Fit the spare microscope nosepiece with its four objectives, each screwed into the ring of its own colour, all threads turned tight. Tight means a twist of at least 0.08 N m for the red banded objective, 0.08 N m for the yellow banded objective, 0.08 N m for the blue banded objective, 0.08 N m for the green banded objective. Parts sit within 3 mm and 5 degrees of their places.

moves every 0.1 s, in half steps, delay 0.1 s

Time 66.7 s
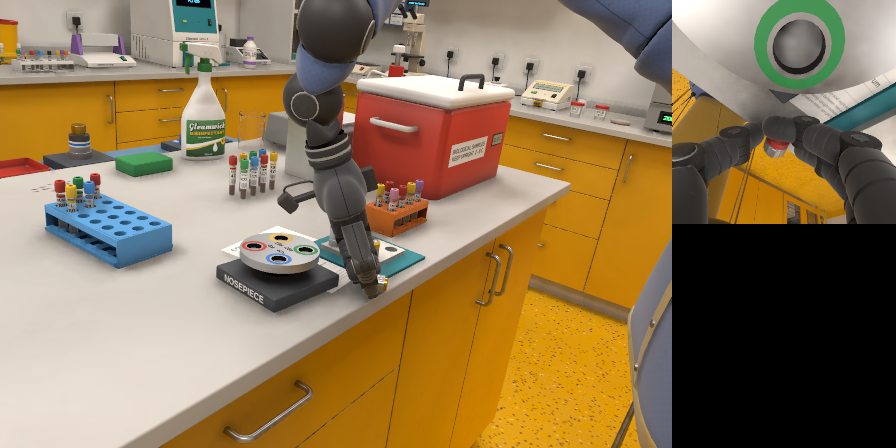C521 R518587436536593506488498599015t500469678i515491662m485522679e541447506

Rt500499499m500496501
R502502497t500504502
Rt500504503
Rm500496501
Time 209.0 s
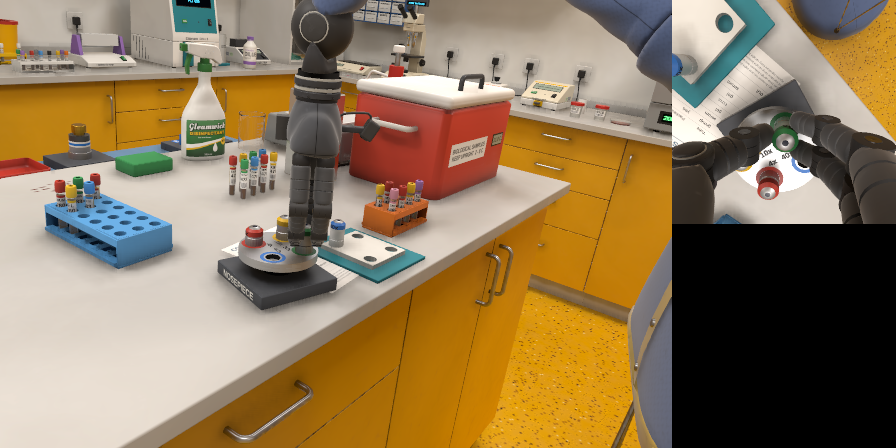C521 R496571433500600500502500400013t500480676i515514678m485517679e552445517

R503498495502596501500t500511496i500493497m500488495e496518511
R500498496500598500500t500513495m500485494
R499496497500598500500t500513495i500495498m500483494e495518509
R499496497501598498500t500514494m500482493
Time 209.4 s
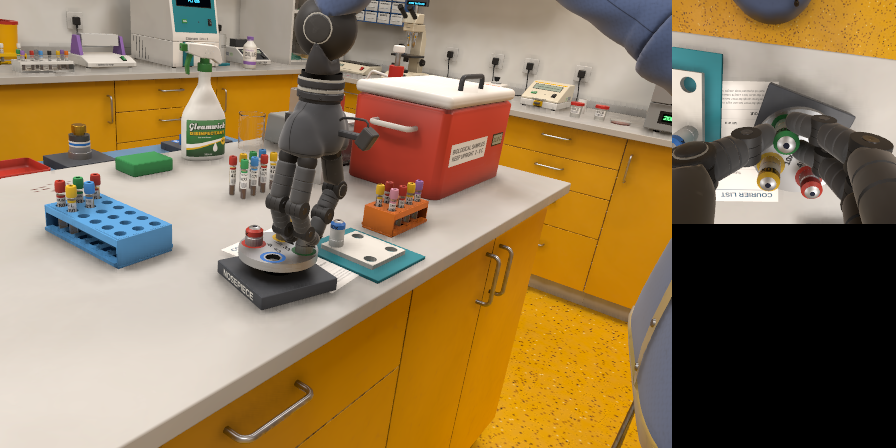C521 R496571432500600500437500423011t500481676i515510676m485519679e551449519

R499496497503600499500t500514494m500480492e495518509
R499496497502598501500i500501501m500479492
R498496499502594501500e498516508
R499496502500562500500i500506502m500478492
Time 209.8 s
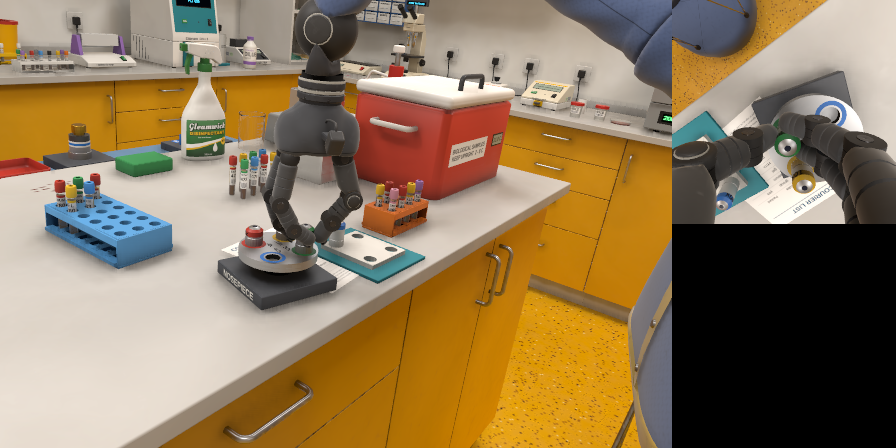C521 R496571431500600500401500484007t500483675i515504674m485521679e549452520

R499496502500526500500i500508503m500476490
hold
Ri500510503m500477491
Rt500510496i500508503m500482493
R499494502t500504499i500503501m500493498
R499490502500500500500t500499500i500501500m500501500
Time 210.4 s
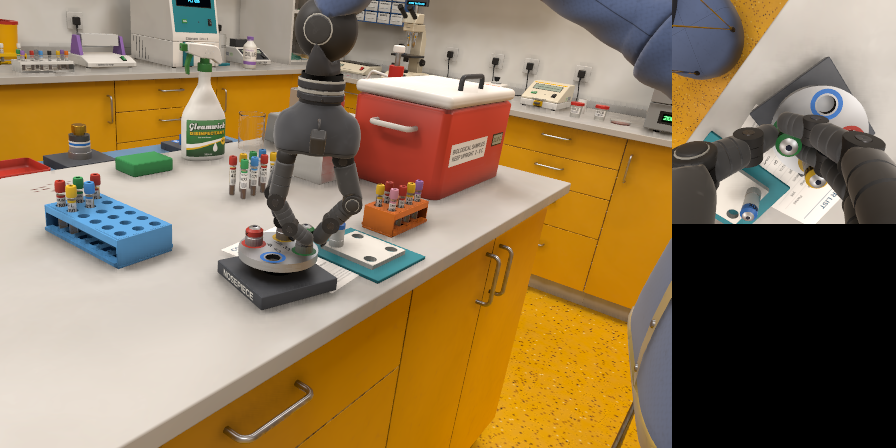C521 R496571431500600500400500502006t500483675i515503674m485521680e549454520

R498486503500488500500t500498500i500502500m500502500
R500482504500470500500t500497500i500504500m500502500
R500480504500442500500t500496500i500505500m500503500e511480497
R500482504500416500500t500492500i500516501m500504499e510476494
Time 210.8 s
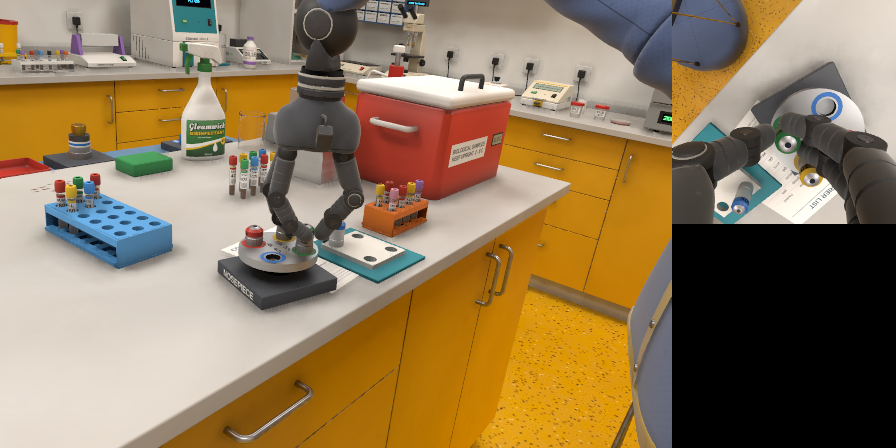C521 R497569432500600500401500487012t500481676i515506675m485524680e550453521

R498488503500404500500t500494501i500519502m500502499e509480496
R498494503500402500500t500497501i500520503m500500499e507484495
R498498499500400500500t500499501i500510502
R499496497500402500500i500502501m500498499e504486493
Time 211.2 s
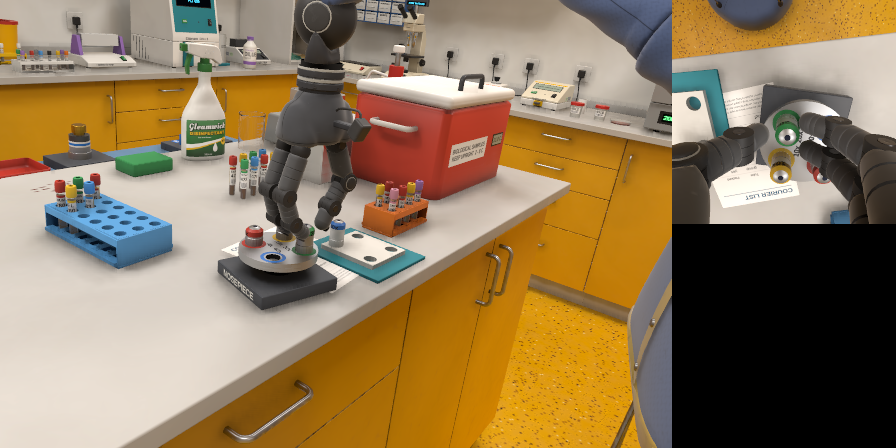C521 R496568433500600500433500426029t500474676i515526677m485526679e552448519

R499498497500406500500i500497500
R499500497500412500500e503488495
R499504497500422500500
R499508497500434500500e499496497
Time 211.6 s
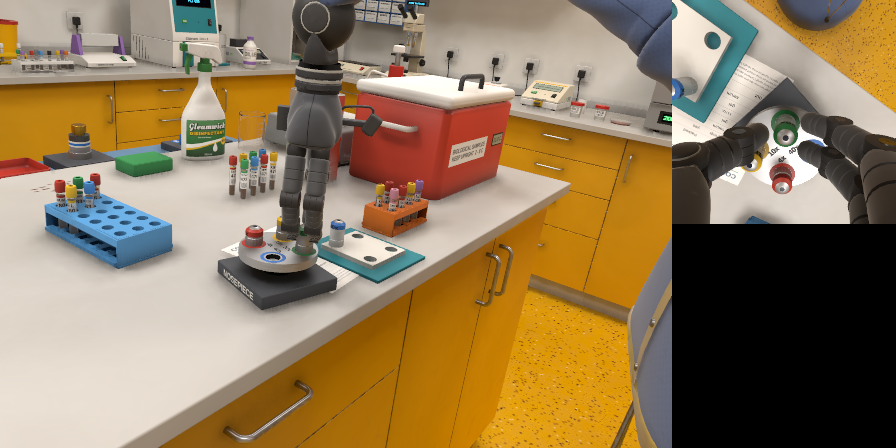C521 R496568433500600500495500400028t500474677i515525678m485525678e552444517

R499512497500446500500e498500499
R499506497500470500500e499502502
R501500498500490500500
hold
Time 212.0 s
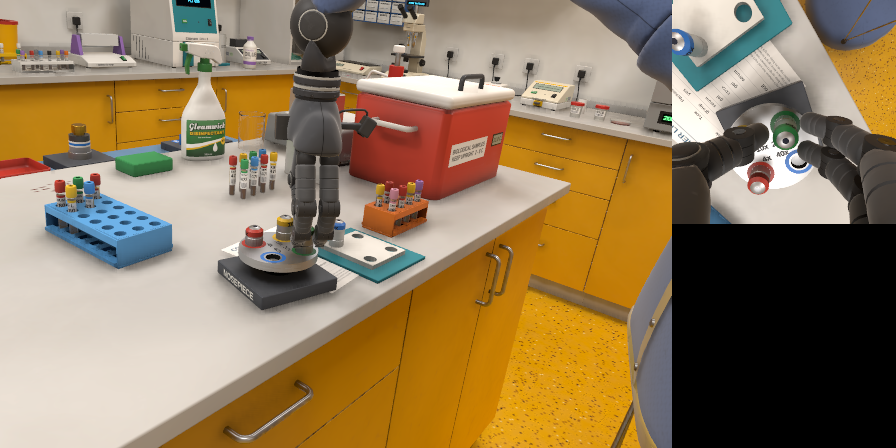C521 R495570433500600500526500404028t500474677i515524678m485525678e552443516

R502498497
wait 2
Rt500505500i500496501m500495500
R501500498
R501502498t500505500i500496500m500495500
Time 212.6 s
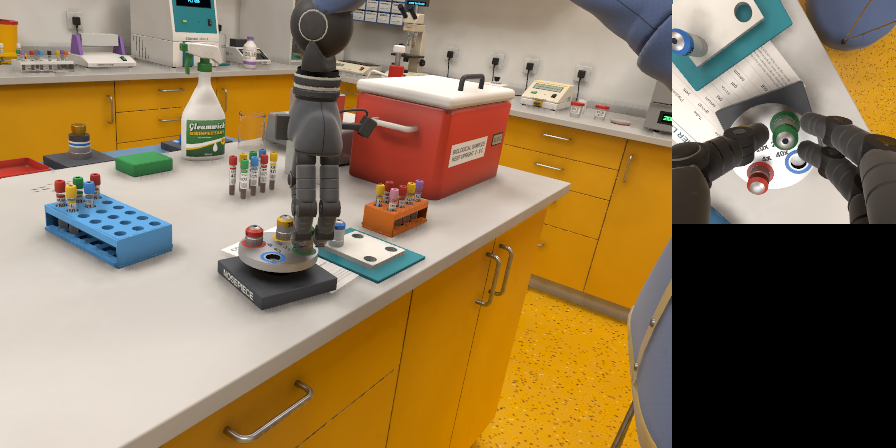C521 R495570433500600500526500404027t500475677i515524678m485524678e552444516

Rt500505500i500494500m500495500
R502500497500504500500t500501500i500494500m500495500
R502498497500510500500m500495500
R502498497500522500500i500494500m500498500
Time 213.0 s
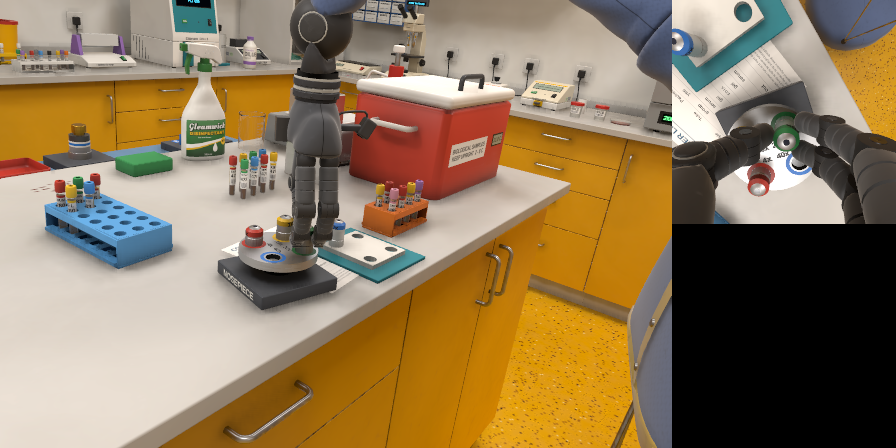C521 R495571433500600500525500403016t500479677i515518678m485518678e552444516

R502498497500538500500t500506498i500497499m500498499e501508507
R504498497502564501500t500512496i500494497m500494497
R504498497502586501500t500516494i500492496m500490496
R502498497500596500500m500488495e498520512
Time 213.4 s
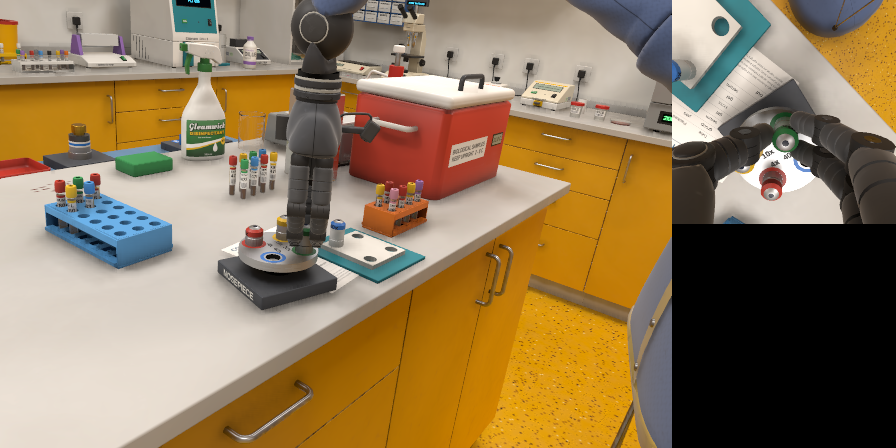C521 R496571433500600500495500400014t500480677i515514678m485518678e552446517

R503498495500600500500
R500496496502598501500t500514494m500485494
R500496496502598501500t500515494m500483494e495520509
R497496496500598500500i500498499m500481493
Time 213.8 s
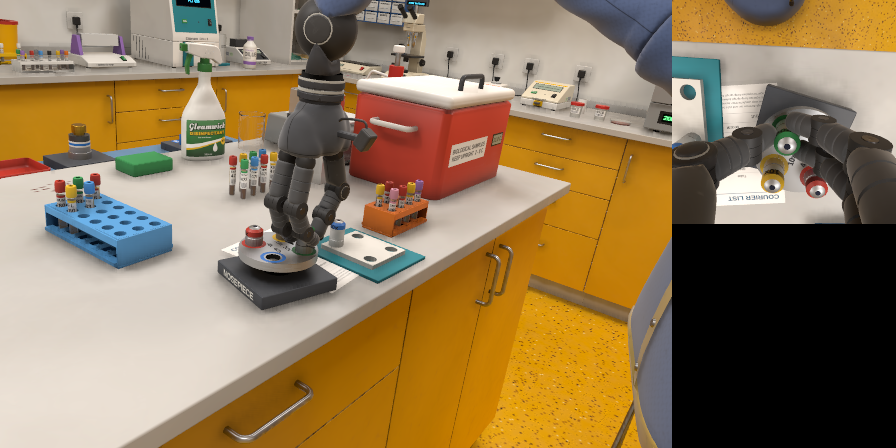C521 R497571433500600500431500427010t500482676i515510676m485520679e551450519

R497496496500598500500e496518507
R497496498501596498500i500503501m500479492
R498496499501566498500
R499496502502530501500i500507502m500477491
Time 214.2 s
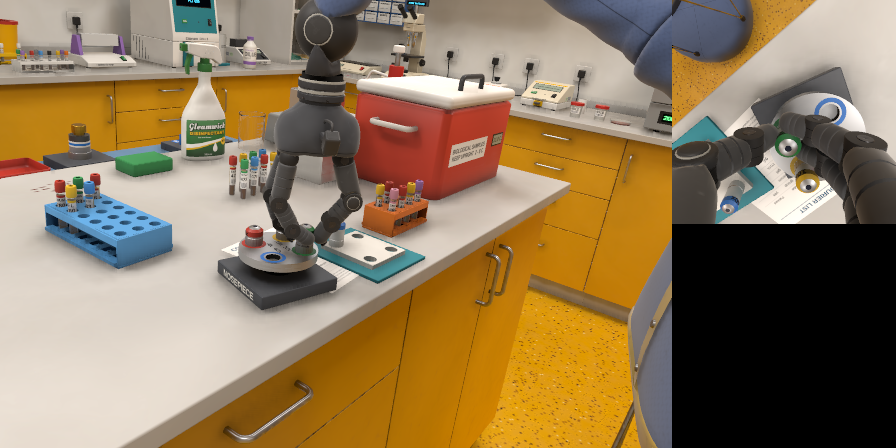C521 R497571432500600500400500490007t500484676i515504674m485521679e549453520

hold
R499496502500502500500i500509504
Rt500511495i500508503m500481493
R499494502t500505498i500503501m500492497
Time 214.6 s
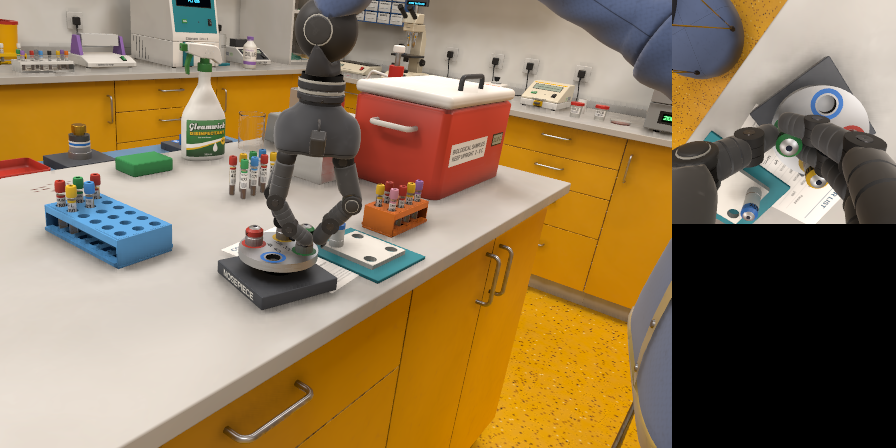C521 R497571431500600500400500503006t500484676i515504674m485521679e549454521

R499492502500500500500t500499500i500501500m500501500
R499486502500488500500t500498500i500502500m500501500
R498482503500472500500t500497500i500504500m500502500e510482499
R498480503500446500500t500496500i500505500m500503500e511476497
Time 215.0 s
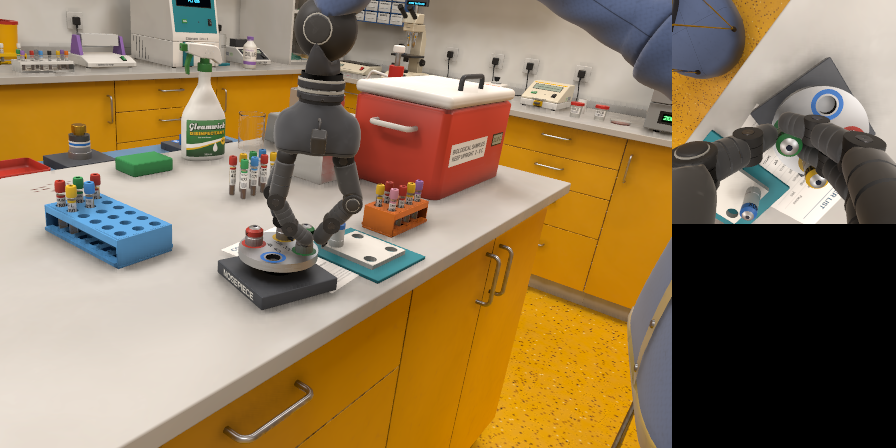C521 R497571431500600500400500499009t500482676i515504675m485523679e549454521

R500484504500420500500t500492500i500515501m500505499e511478497
R500488504500404500500i500518502m500502499e511482497
R499494502500400500500t500496500i500519502m500499499e507484495
R498496499500400500500i500513502
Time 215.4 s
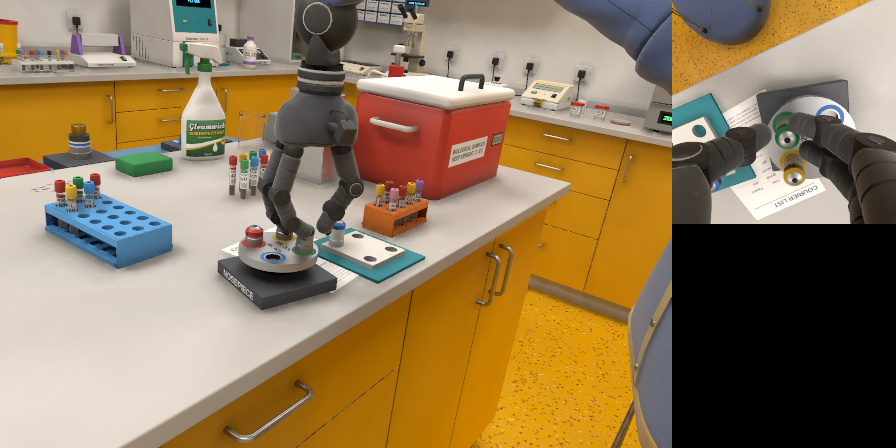C521 R496568433500600500414500449024t500475676i515517676m485527679e551449519

R497496498500400500500i500503501e505486496
R499498497500404500500i500498501
R499500497500412500500e503488495
R499504497500420500500t500500501
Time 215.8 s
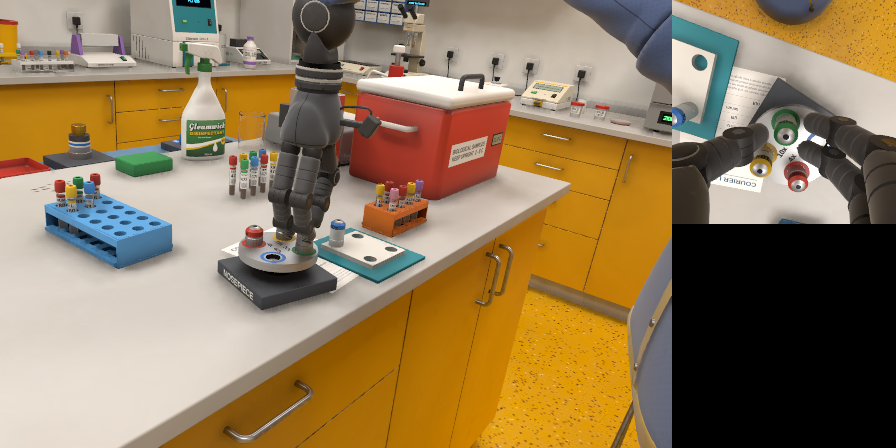C521 R496568433500600500470500405030t500474676i515527678m485525678e552446518

R499508497500432500500i500498500e500494496
R501512498500446500500i500499500e499498497
R501506498500468500500
hold
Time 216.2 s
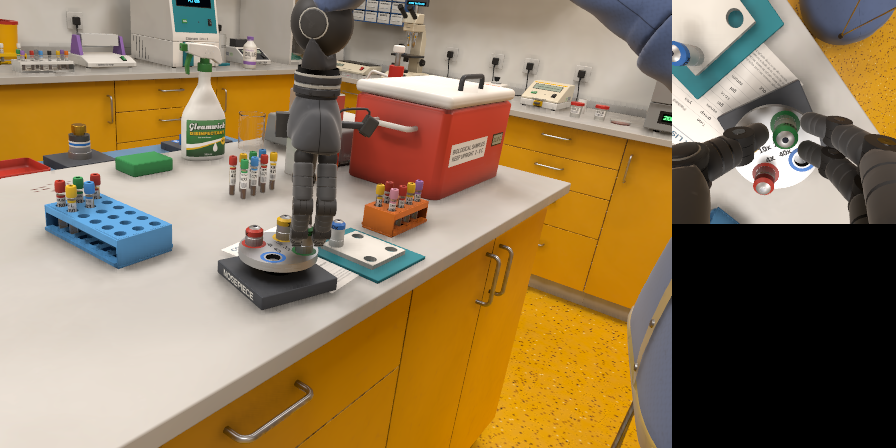C521 R495570433500600501521500402029t500474677i515525678m485525678e552443516

hold
R502500497500500500500t500504500i500497500m500496500
Rt500506500i500495500m500494500
R499502497t500506500
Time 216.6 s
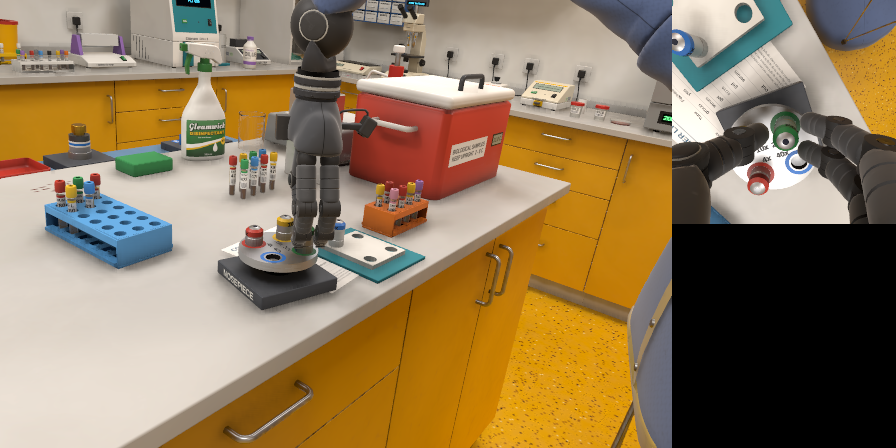C521 R495570433500600500526500404028t500474677i515524678m485524678e552443516

Rt500506500i500495500m500494500
R502500497500504500500t500500499i500495500m500494500
R502498497500510500500i500495500m500494499
R502498497500522500500i500495500m500498499
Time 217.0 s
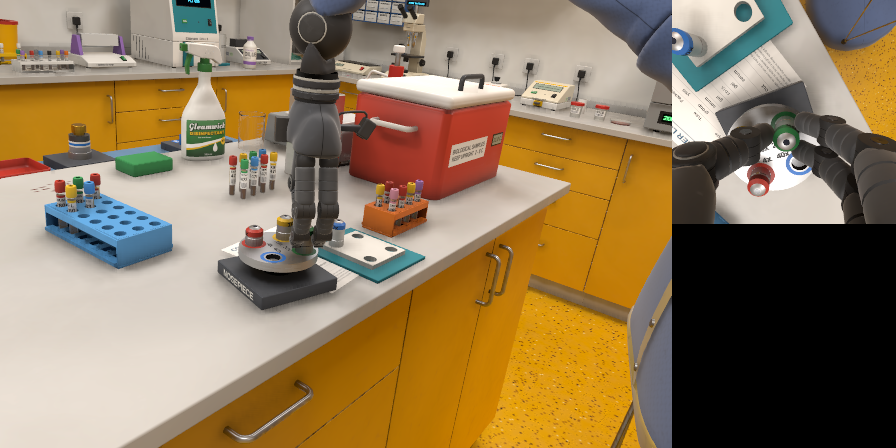C521 R495571433500600500525500403016t500479677i515518678m485518679e552444516

R504498497500538500500t500501500i500499500
R504498497502564501500t500507498i500497498m500495498e499514511
R504498497502586501500t500513496i500494497m500490497
R502498497502596501500t500516494i500491496m500485495e498518512
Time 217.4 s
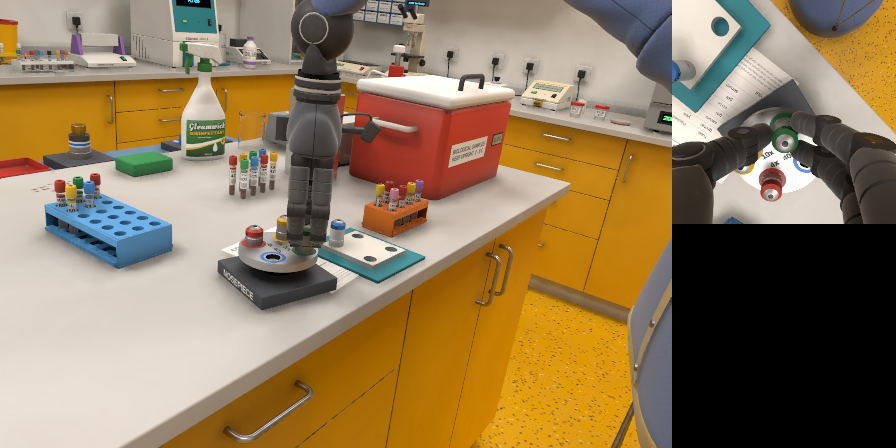C521 R496571433500600500496500400015t500479677i515515678m485517678e551446517

R502498497500598500500
R503498495500598500500m500485494e496520511
R502498497500598500500i500495498m500483493
R500496496503600499500i500498499e495518509
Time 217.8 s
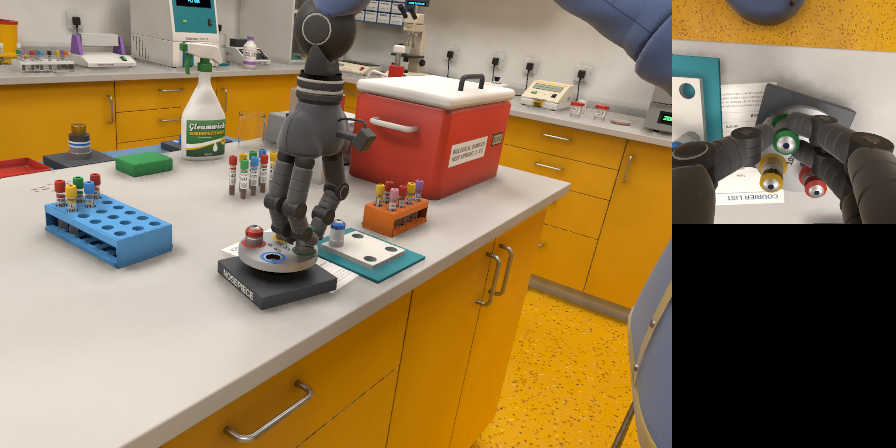C521 R496571433500600500432500427011t500481676i515510676m485518679e551450519

R499496497503598499500m500480492
R498496499502596501500i500503501m500478492e498516508
R500496500500568500500
R500496500500530500500
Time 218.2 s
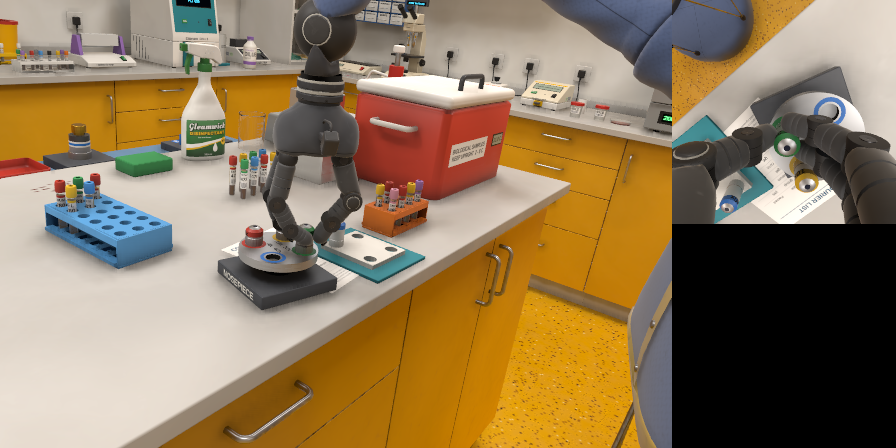C521 R496571432500600500400500490008t500483676i515506674m485520679e549453520

Ri500507502m500477491
hold
Rt500510496i500506503m500480493
R501494503t500504498i500503501m500491497
R501492503500500500500t500499500i500501500m500501500
R501488503500488500500t500498500i500502500m500502500
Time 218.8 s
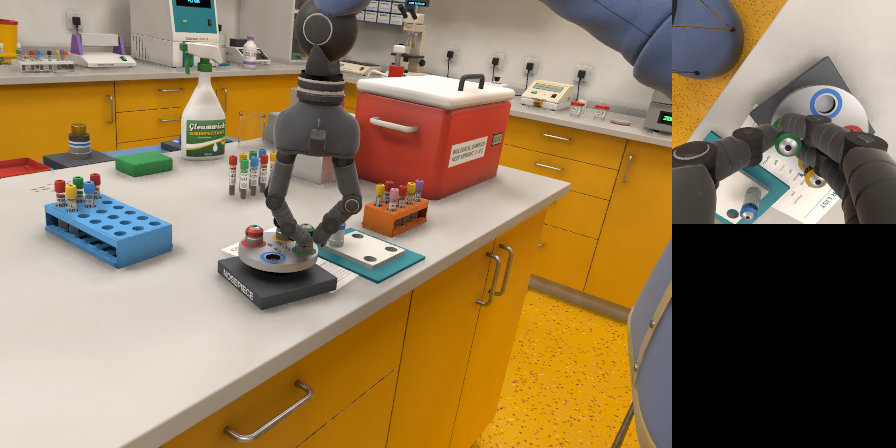C521 R496571431500600500400500503008t500483676i515505675m485521680e549454521

R501484503500472500500t500497500i500504500m500502500
R500482504500446500500t500496500i500505500m500503500e510482499
R498484503500420500500t500493501i500514501m500504499e510476494
R498486503500404500500t500495501i500516502m500502499e510478494
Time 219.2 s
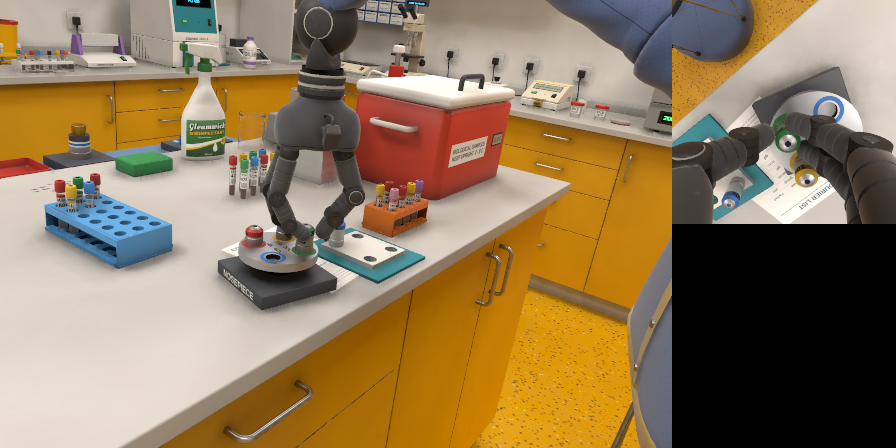C521 R496569432500600500404500473017t500479676i515511676m485525680e550452520

R499492502500400500500i500517502m500500499e507484495
R498496499500402500500i500509502m500499499e505486496
R498498499500404500500t500499500i500502501
R498498499500404500500i500498500m500499499e504486493
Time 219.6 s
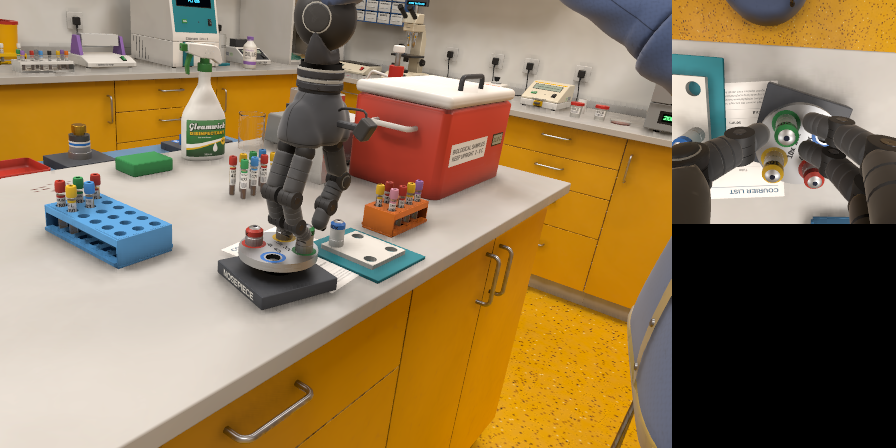C521 R496568433500600500446500416029t500475677i515527678m485525679e552447519

R499502497500410500500
R500504496500420500500e501490494
R499508497500434500500i500499500
R499510497500446500500
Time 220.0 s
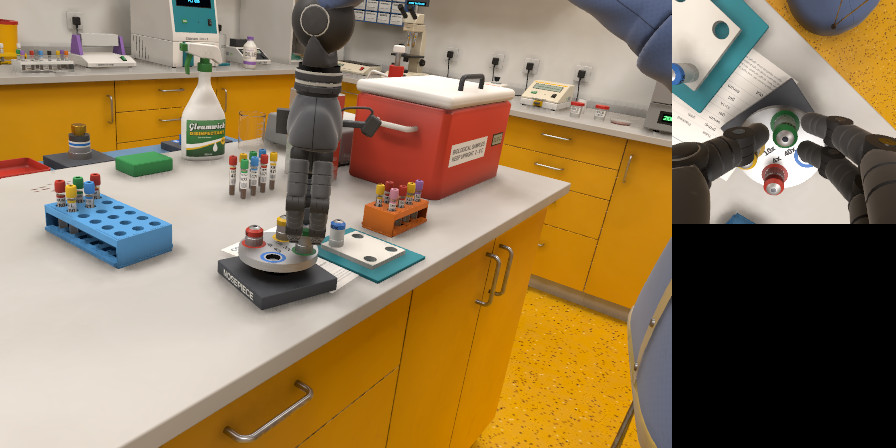C521 R495569433500600500507500400028t500474676i515525678m485525678e552444517

R501508498500468500500
R501500498
R501496498500498500500
hold
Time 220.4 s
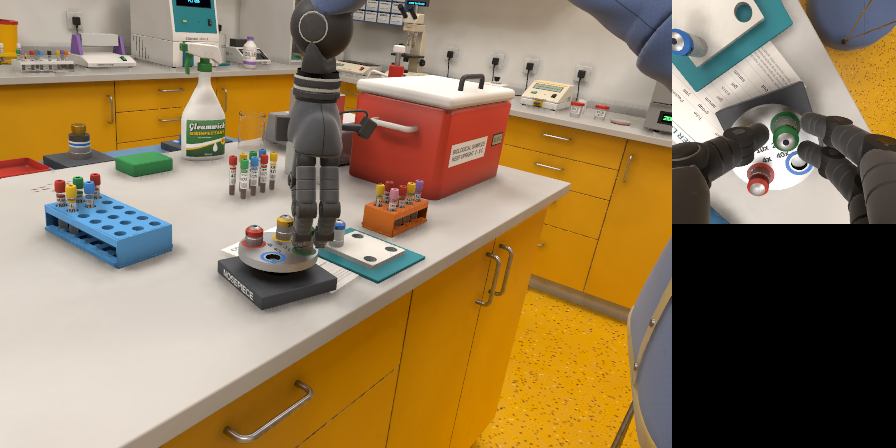C521 R495570433500600500526500404028t500474676i515525678m485525678e552444516

hold
R502500497t500503500i500497500m500497500
Rt500505500i500496500m500495500
R500502496i500496500
Rt500505500i500496500m500495500
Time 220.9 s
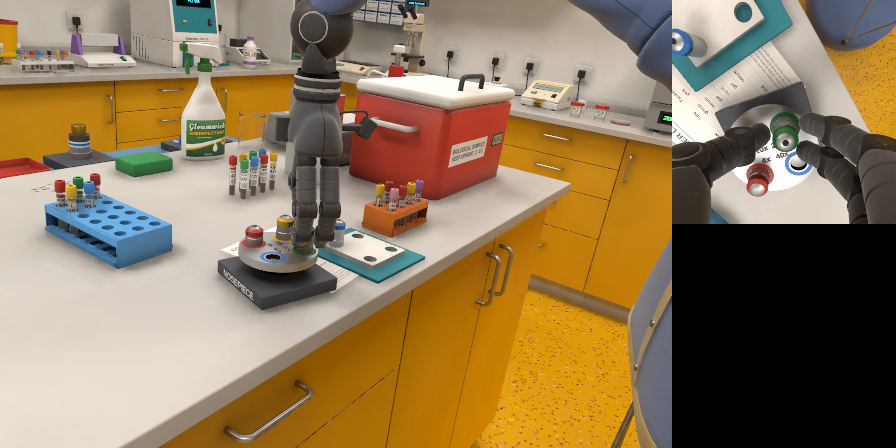C521 R495571433500600500527500404024t500476676i515523678m485523678e552444516

R501500498500504500500t500499500i500496500m500495500
R501498498500510500500t500499500i500496500m500495500
R502498497500524500500t500499500i500496500m500495500e502504505
R502498497502540501500i500496500m500501500
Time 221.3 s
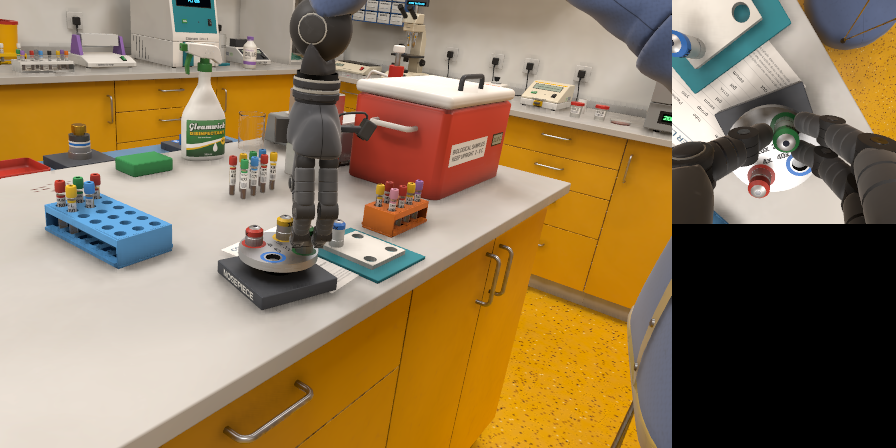C521 R495571433500600500523500403018t500478677i515518678m485517678e551445516

R504498497502564501500i500496500m500501500
R504498497500584500500t500504499i500499500m500496499e499520513
R503498499500594500500t500510497i500495498m500491497
R502498497502598501500t500515494i500491496m500486495e496520511
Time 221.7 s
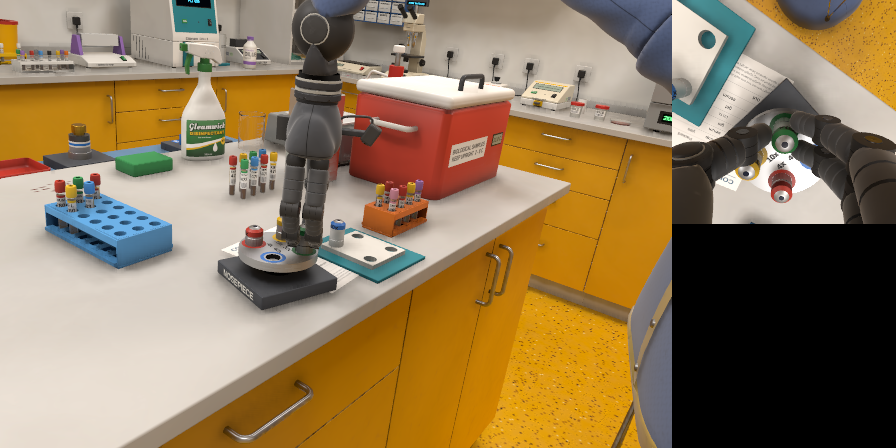C521 R496571433500600500478500402016t500478677i515515678m485518678e551447518

R503498495502598501500t500514494i500490495
R503498495500598500500t500514494i500491496m500484494e495518509
R502496497500598500500i500494498m500483494
R501496498501598498500t500513495m500482493
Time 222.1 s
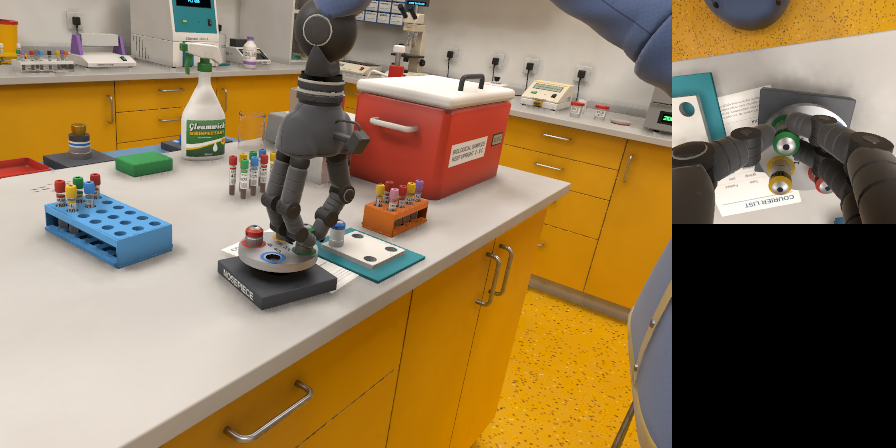C521 R496571432500600500419500441010t500481675i515510676m485518679e550451520

R501496498501596498500i500498499m500480492e496518507
R500496500502566501500
R500496500502530501500i500502501m500478492
hold
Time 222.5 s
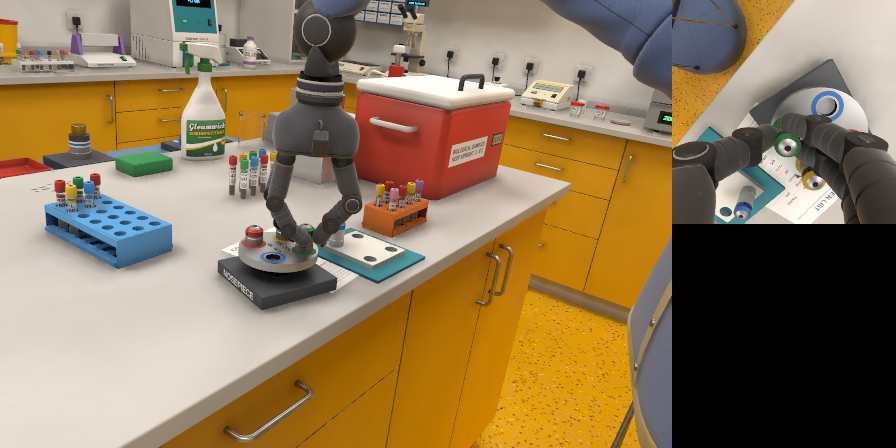C521 R496571432500600500400500500008t500483675i515505675m485520679e549454520

Ri500504502m500477491
Rt500510496i500504501m500480492
R501494503t500504498i500502500m500491497
R501492503500500500500t500499500i500501500m500501500
R501488503500488500500t500498500i500502500m500502500
R501482503500472500500t500497500i500504500m500503500
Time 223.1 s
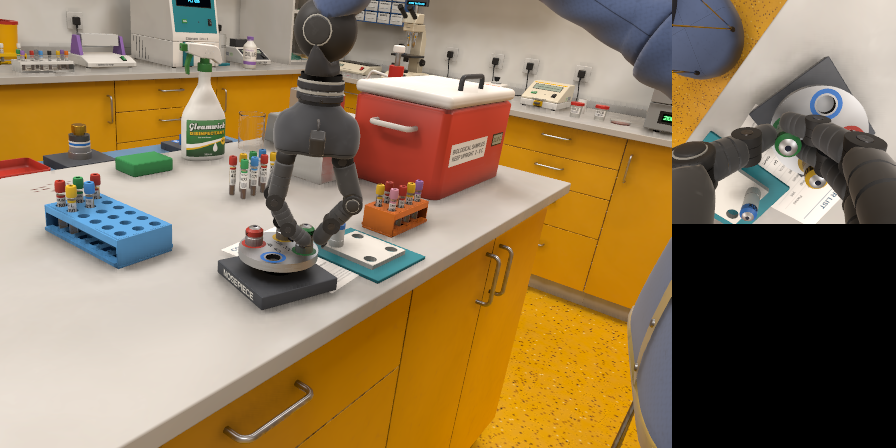C521 R496571431500600500400500501010t500482675i515505675m485522680e549454521

R500480504500446500500t500496500i500505500m500503500e512482500
R500484504500418500500t500493501i500514501m500504499e513478498
R498488503500404500500t500495501i500517501m500502499e509480496
R497492501500402500500i500517501m500500499e507484495
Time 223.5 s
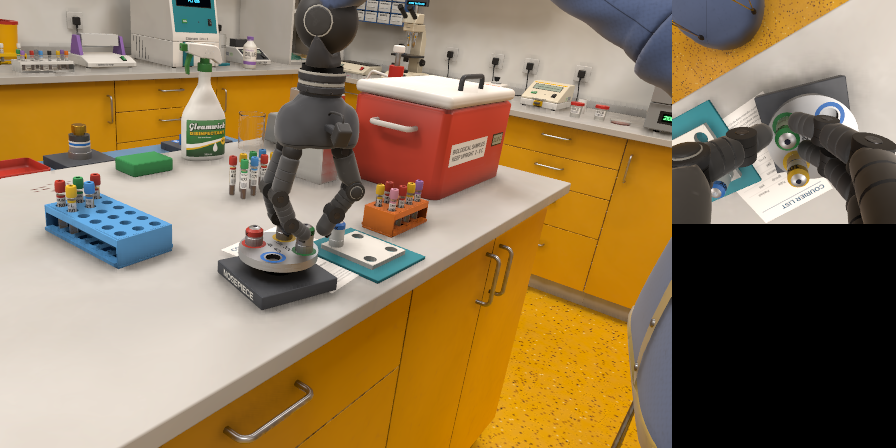C521 R496569432500600500410500456022t500476676i515516677m485526679e551450520

R498496499500402500500i500510501m500499499e506486494
R499498497500402500500i500501501
R499498497500404500500e504486493
R499502497500410500500
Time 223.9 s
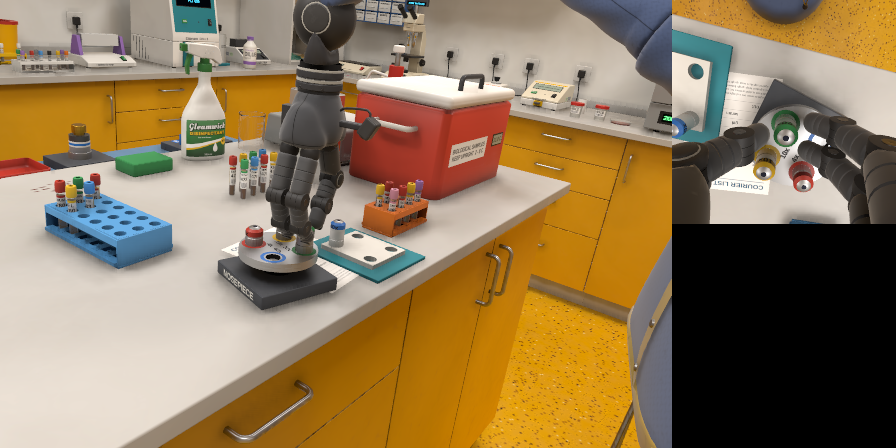C521 R496568433500600500462500407029t500475676i515527678m485525678e552447518

R499504497500422500500i500498500e502490497
R499506497500434500500
R499510497500446500500
R501508498500468500500
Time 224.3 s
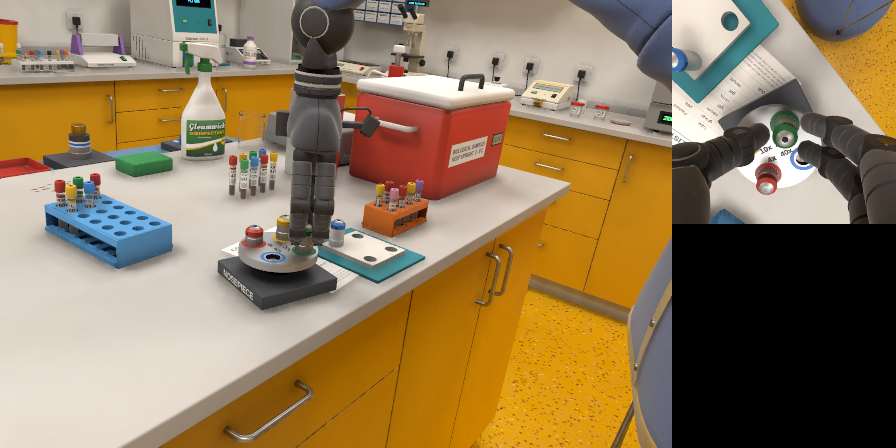C521 R495570433500600500517500401028t500475676i515525678m485525678e552444516

hold
hold
R502498497500500500500
hold
R499498497t500502500i500497500m500496500
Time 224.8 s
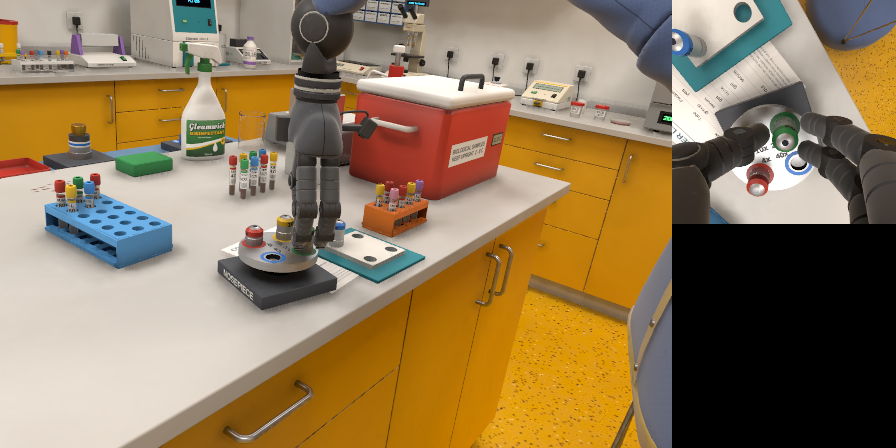C521 R495571433500600500526500404028t500475676i515525678m485525678e552444516

Rt500504500i500495500m500495500
R501500498m500495500
Rt500504500i500495500m500495500
R502500497t500504500i500495500m500495500
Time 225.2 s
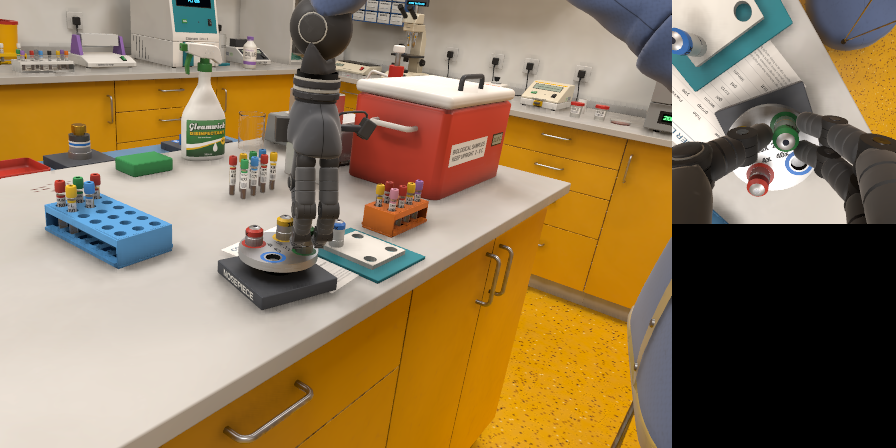C521 R495571433500600500526500403020t500478676i515520678m485520678e552445516

R502500497500504500500t500499500i500495500m500495500
R502500497500508500500i500495500m500494500
R502498497500520500500i500499500m500499500e501502503
R501498498502536501500t500507498i500497499m500496498
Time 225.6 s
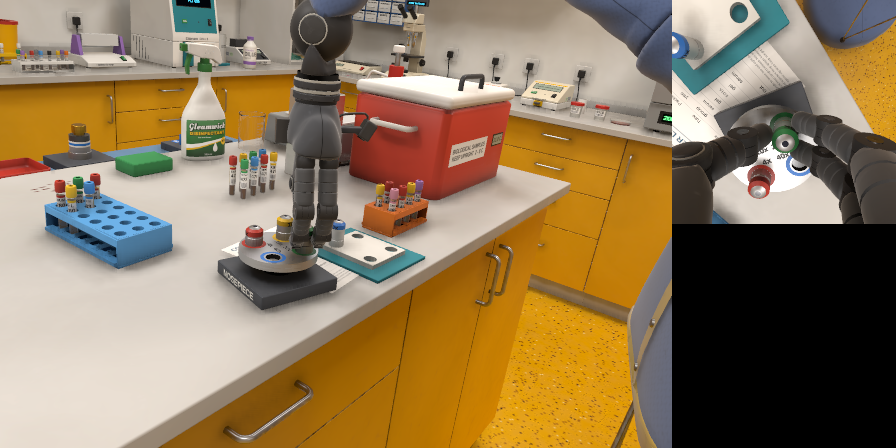C521 R495571433500600500522500402016t500477676i515516678m485516679e551445517

R503498499502562501500t500513496i500494497m500493496
R504498497500584500500t500517494i500489495m500487494e498520512
R504498497500596500500t500510496i500494497m500490496
R503498495502598501500i500494498m500489496e496520511
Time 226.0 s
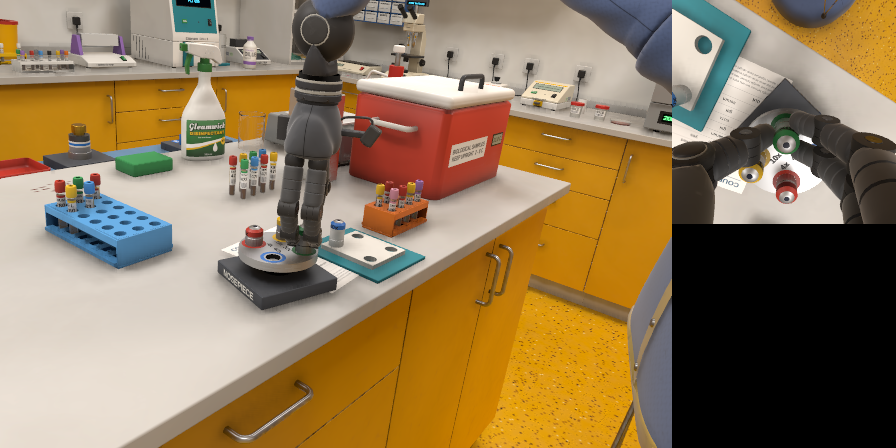C521 R496571433500600500472500404012t500481676i515513677m485517678e551447518

R500496496502598501500t500511496i500494498m500486495
R500496496500598500500t500513495m500483494e495520509
R499496497500600500500i500498499
R499496497501598498500t500513495m500481493e495518509
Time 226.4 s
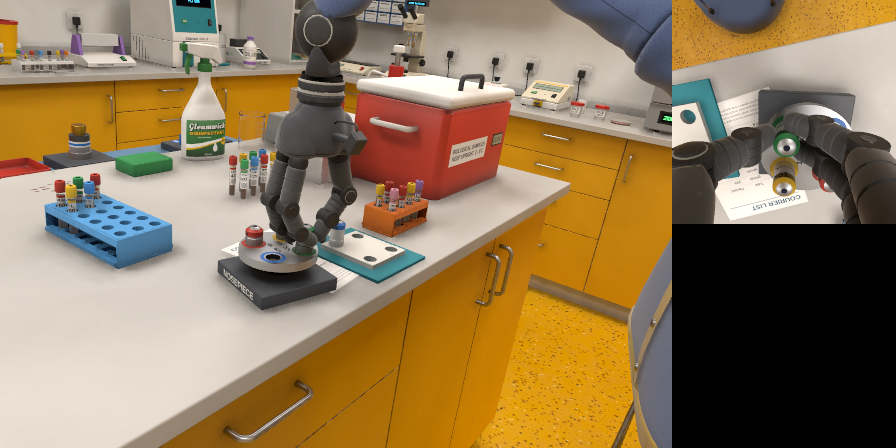C521 R497571432500600500415500447009t500482675i515507675m485519679e550451520

R498496499501598498500t500513495i500502500m500479492
R500496500502570501500
R500496500502532501500i500505502m500477491
hold
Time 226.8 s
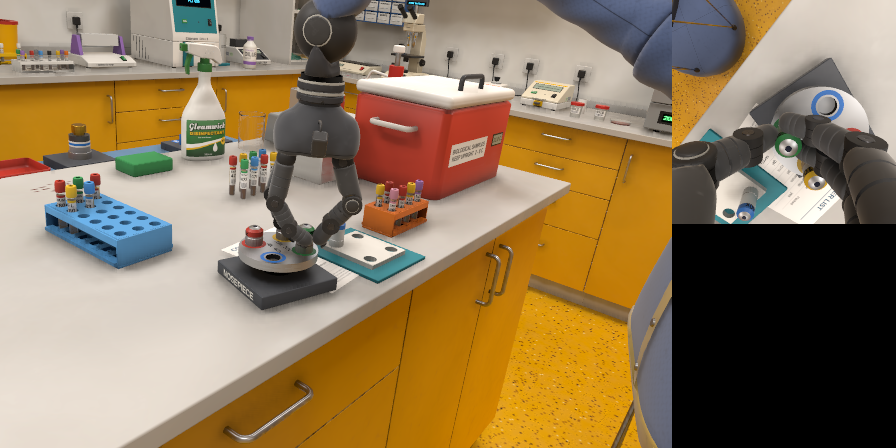C521 R496571431500600500400500501007t500483675i515504674m485521679e549455521

hold
R499494502t500508497i500505502m500485495
R499492502500500500500t500502499i500501500m500496499
R501486503500486500500t500499500m500501500e509490500
R501482503500468500500t500498500i500503500m500502500e512484500
R498480503500440500500t500497500i500504500m500503500e512482500
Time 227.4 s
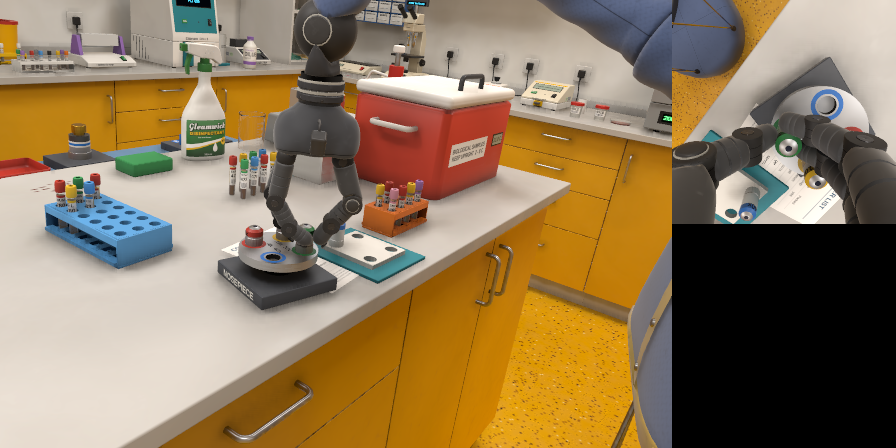C521 R496571432500600500400500498009t500482675i515505674m485522680e549454520

R498484503500414500500t500494500i500508500m500504499e510480499
R498488503500404500500t500492500i500515501e509482496
R499494502500402500500t500492501i500517502m500501499e507484495
R498498499500400500500t500498501i500516503m500499499
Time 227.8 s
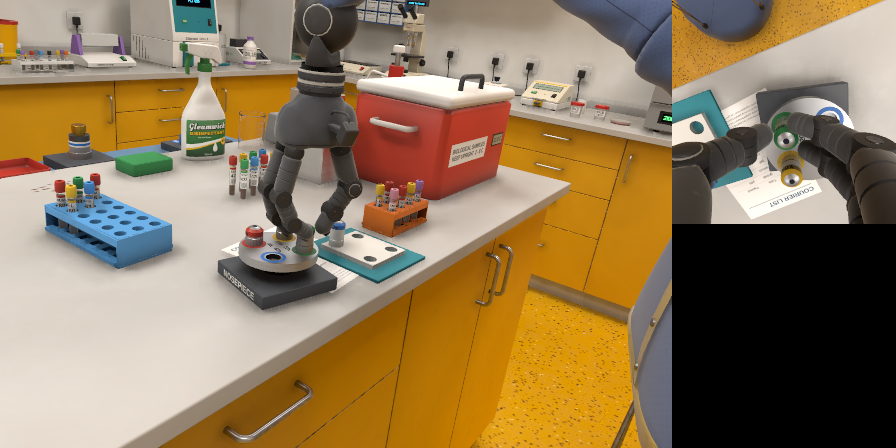C521 R496568433500600500416500446021t500476676i515514675m485526679e551449519

R499496497500402500500i500506502e505486496
R499498497500404500500i500500501
R499502497500414500500i500497500e503488495
R499506497500424500500
